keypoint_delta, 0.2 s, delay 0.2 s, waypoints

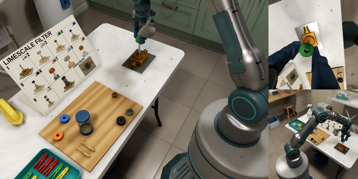R 35 721 947, 0 100 -1, 44 -1 -90, 40. Base. Camera 876, 0 76 65, 100 0 0

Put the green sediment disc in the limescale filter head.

R499534500506501492498501509 B500501500
